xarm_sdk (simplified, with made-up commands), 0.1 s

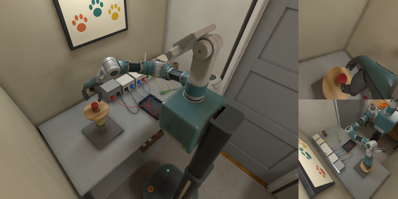R 495 211 312, -9 18 -98, 85 53 2, 51, tips 15 14 124, 24 80 126, 7 80 125, -10 40 66, -21 39 59. Base. Camera -142 439 961, 48 -49 -73, -70 -71 2
arm.set_servo_cartesian([495.2, 211.3, 312.0, 179.0, -11.5, 122.4])
arm.set_gripper_position(447)
arm.move_thumb(14.9, 14.2, 124.0)
arm.move_index(23.7, 79.8, 125.8)
arm.move_middle(6.6, 79.7, 125.3)
arm.move_ring(-9.7, 39.9, 65.9)
arm.move_little(-21.5, 39.1, 59.4)
base.move(0.0, 0.0, 0.0)

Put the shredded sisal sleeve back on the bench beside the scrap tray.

arm.set_servo_cartesian([509.0, 176.4, 310.5, 178.6, -11.3, 116.4])
arm.set_gripper_position(644)
arm.move_thumb(14.9, 0.3, 124.0)
arm.move_index(23.7, 92.8, 125.8)
arm.move_middle(6.6, 92.7, 125.3)
arm.move_ring(-9.8, 39.8, 65.9)
arm.move_little(-20.8, 39.2, 58.7)
